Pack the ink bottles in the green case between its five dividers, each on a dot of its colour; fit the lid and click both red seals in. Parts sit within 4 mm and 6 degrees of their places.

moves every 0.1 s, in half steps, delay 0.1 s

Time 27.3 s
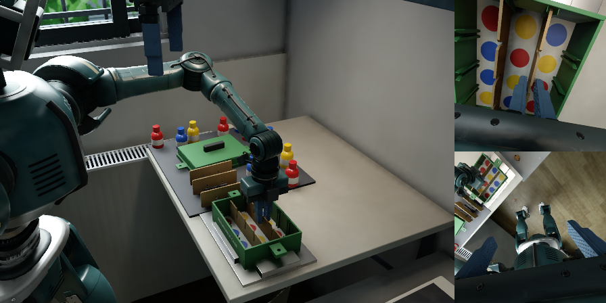C529 R479550409500600501486501401110e428521360 L524671463500600500592500539012e481590519

L487450520500524500500
L483462525500532500500
L481480526500536500500
L481488529500536500500
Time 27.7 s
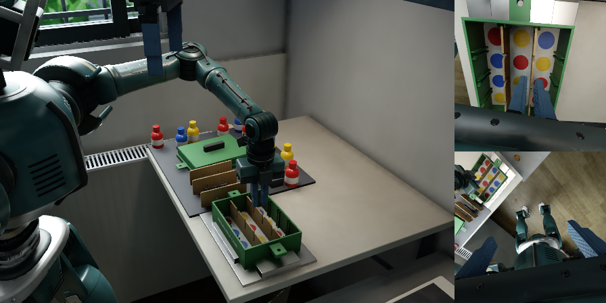C529 R479550409500600501486501401110e428521360 L520663469500600500599500514012e477587526

L481492529500536500500
L481494529501536501500
L481496529501536501500e481492521
L480498528500538500500
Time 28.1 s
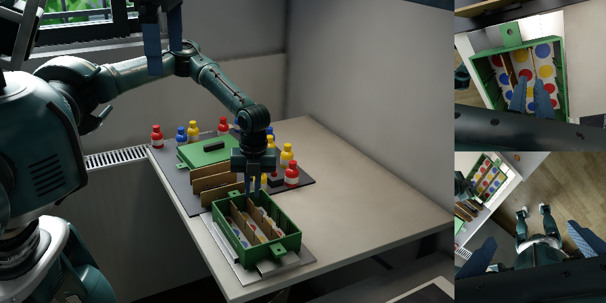C529 R479550409500600501486501401110e428522360 L517661475500600501599501490012e472586532

L481498526500536500500
L481498529500536500500
L481500529500536500500
L481500529500536500500
